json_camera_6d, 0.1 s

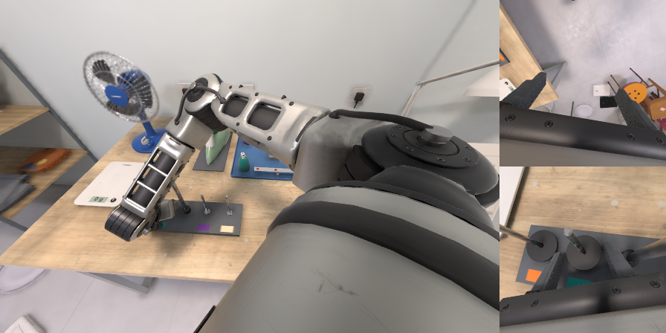R -280 136 541, -17 12 98, 96 -20 20, 64. L -510 188 -8, 0 71 71, -63 55 -55, 110. Base. Head -51 45. Camera 523, 0 -71 -71
{"right": {"position": [-0.280, 0.136, 0.541], "rotation": [-0.222, -0.972, 0.080, 0.959, -0.203, 0.196], "gripper": 0.064}, "left": {"position": [-0.510, 0.188, -0.008], "rotation": [0.777, 0.446, -0.445, -0.630, 0.550, -0.548], "gripper": 0.110}, "base": [0.000, 0.000, 0.000], "head": [-0.889, 0.787]}

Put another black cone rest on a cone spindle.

{"right": {"position": [-0.280, 0.120, 0.504], "rotation": [-0.228, -0.970, 0.087, 0.957, -0.207, 0.204], "gripper": 0.064}, "left": {"position": [-0.510, 0.188, -0.009], "rotation": [0.776, 0.446, -0.445, -0.630, 0.550, -0.548], "gripper": 0.110}, "base": [0.000, 0.000, 0.000], "head": [-0.889, 0.787]}
